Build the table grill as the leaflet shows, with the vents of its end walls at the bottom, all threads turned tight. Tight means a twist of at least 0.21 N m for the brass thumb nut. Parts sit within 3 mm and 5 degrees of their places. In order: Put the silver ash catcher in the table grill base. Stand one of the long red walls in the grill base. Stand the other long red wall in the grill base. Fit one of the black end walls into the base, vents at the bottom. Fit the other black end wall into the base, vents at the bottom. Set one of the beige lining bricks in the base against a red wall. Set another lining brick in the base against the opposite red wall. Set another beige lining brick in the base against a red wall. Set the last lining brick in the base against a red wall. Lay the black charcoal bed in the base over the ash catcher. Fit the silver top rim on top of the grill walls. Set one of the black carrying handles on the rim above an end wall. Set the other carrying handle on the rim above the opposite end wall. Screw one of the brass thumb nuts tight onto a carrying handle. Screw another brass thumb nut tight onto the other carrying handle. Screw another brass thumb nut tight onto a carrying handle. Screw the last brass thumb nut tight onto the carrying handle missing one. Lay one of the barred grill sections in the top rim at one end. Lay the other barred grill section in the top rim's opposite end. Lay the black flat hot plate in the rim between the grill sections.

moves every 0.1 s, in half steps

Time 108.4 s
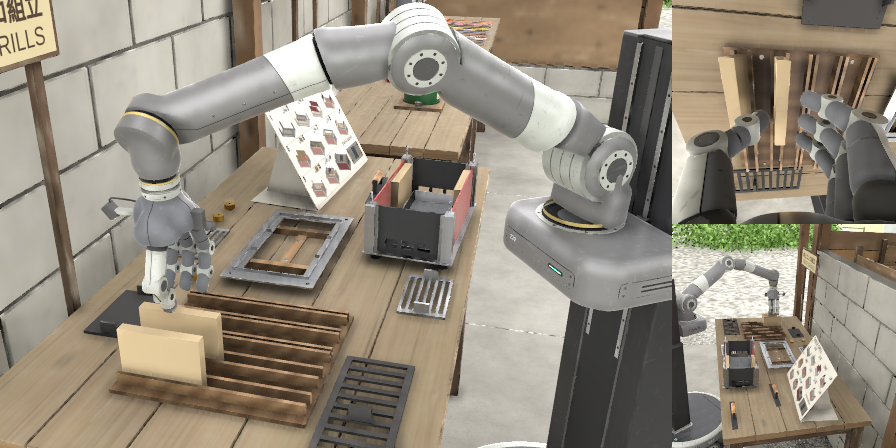C525 R439650502502600509526491596036t500469676i530528678m500529678r470528678e532553500

hold
R500504502
R500518502
R500532500
R500544500
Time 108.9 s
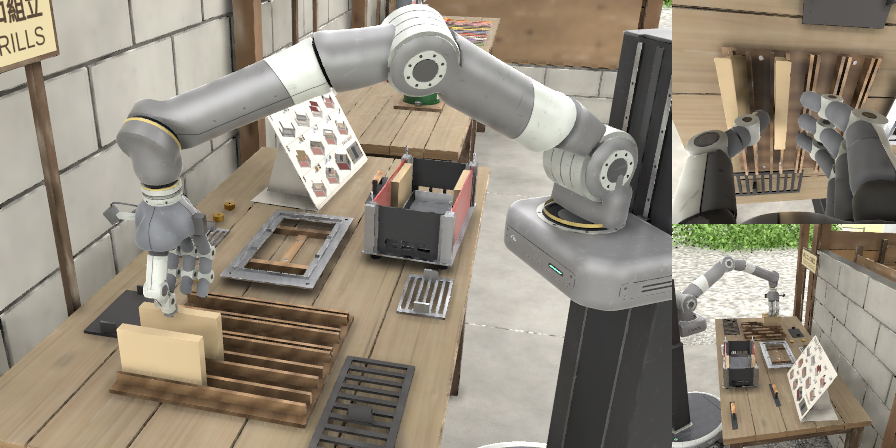C525 R439654502502600508526491596036t500469676i530528678m500529678r470528678e531554500

R502546500
R502538502
R500526500
R500512500
hold
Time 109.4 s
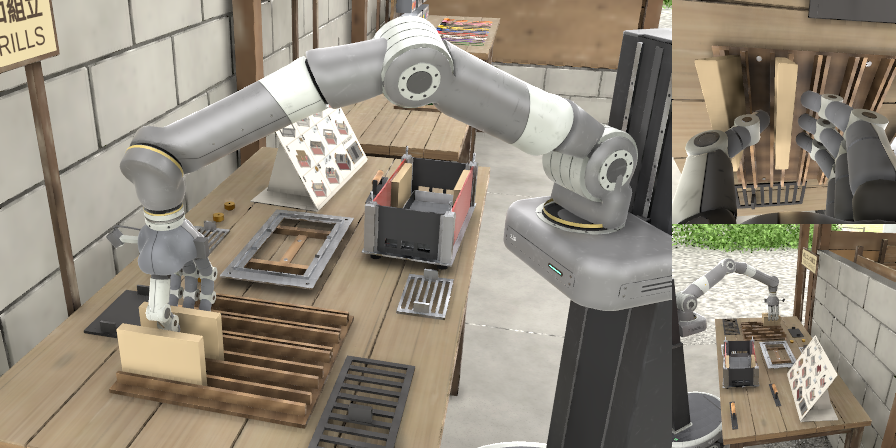C525 R439662502502600508526491596036t500469676i530528678m500529678r470528678e529557499

hold
Rt500505499i500496500m500497500r500496500
Rt500513499i500488500m500489500r500488500
Rt500513500m500489500r500488500
Rt500507500i500494500m500493500r500494500
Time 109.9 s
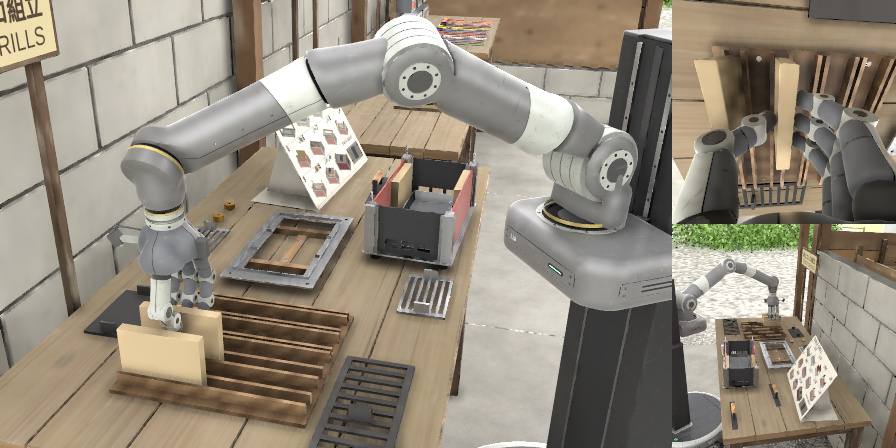C525 R439662502502600508526491596017t500479676i530519678m500519678r470519678e529557499

Rt500507498i500497499m500497499r500497499
Rt500516492i500492496m500493497r500492496
Rt500526487i500487494m500488495r500486494
Rt500526487i500486495m500488495
Rt500526487i500485495m500487495r500485495
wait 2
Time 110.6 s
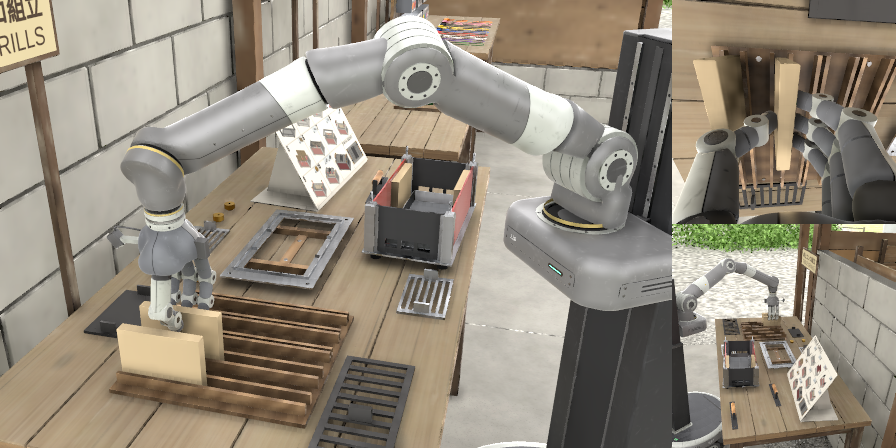C525 R439663502502600508526491596013t500482675i530518677m500518677r470518678e529557499

hold
hold
R500496500
hold
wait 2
R500476500
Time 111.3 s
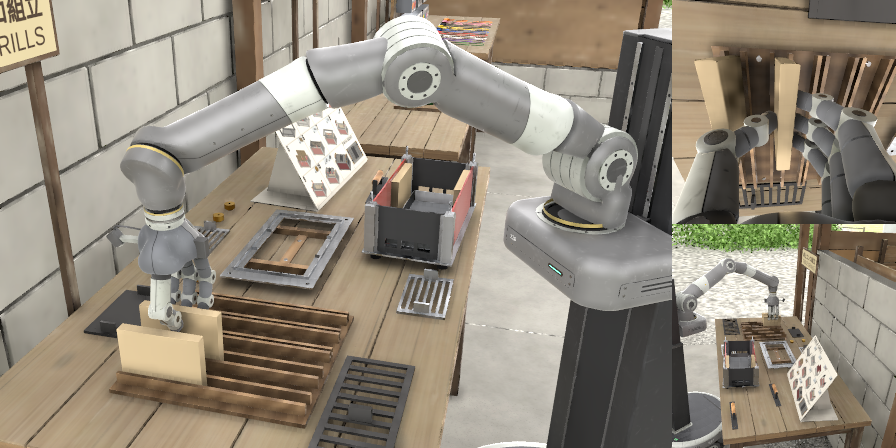C525 R439662502502600508526491596013t500482675i530518677m500518677r470518678e529557499

R500452500
R505436505500502500500
R514434516500506500500
R538442545500514498500
R562452577500524498500
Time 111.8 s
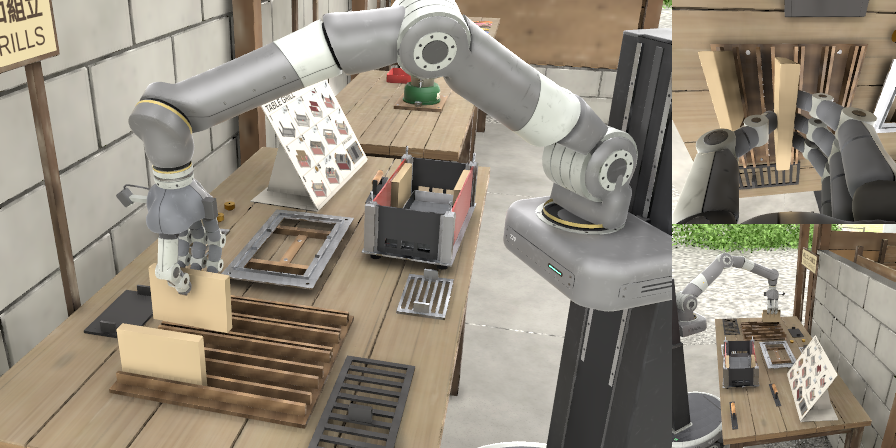C525 R445646509503600508534491594013t500482675i530518677m500518677r470518678e535547501

R575460593500530500500
R579466597500532500500
R579470597500534498500
R579470599500536498500
R579470599500540498500e545454537
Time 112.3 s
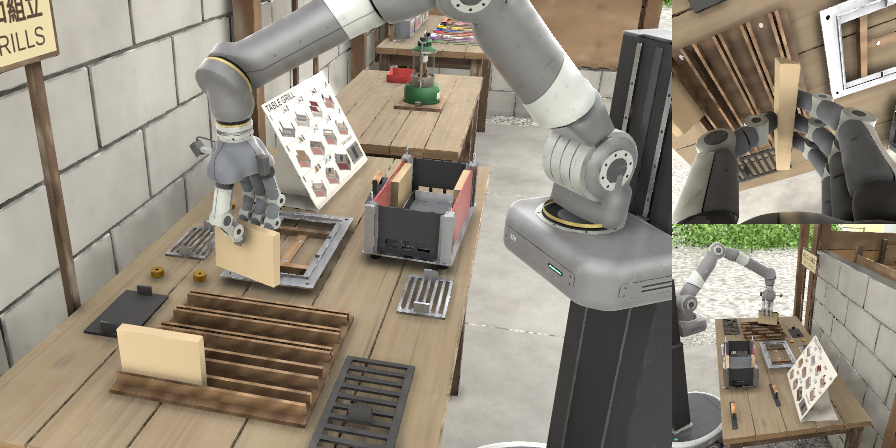C525 R466637536505600506562493578013t500482675i530518677m500518677r470518678e549530509

R579470597502542498500e543458535
R577470597502542498500
R577470597502542498500
R579470599500542498500
R579468599500544498500
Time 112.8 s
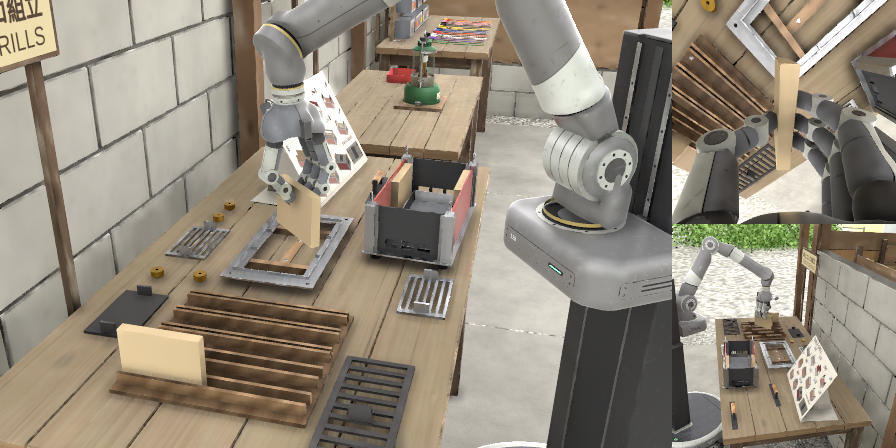C525 R488629563507600503588492547013t500482675i530518677m500518677r470518678e561519518

R579468599502544498500
R577470597502542498500
R577470597500542498500
R577470597500542500500
R579470597502540500500
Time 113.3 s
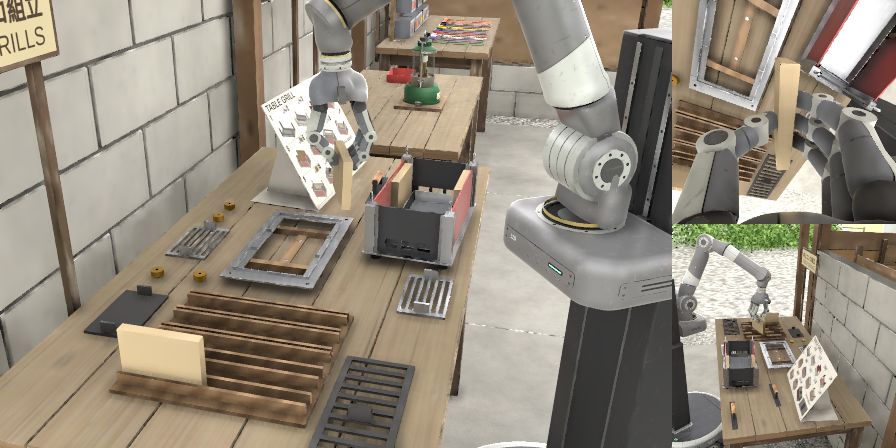C525 R509621590508600500599493508013t500482675i530518677m500518677r470518678e570514527

R579472597502538498500
R579478597500536498500
R577490599500534498500
R574516591502530498500
R565540578502526500500
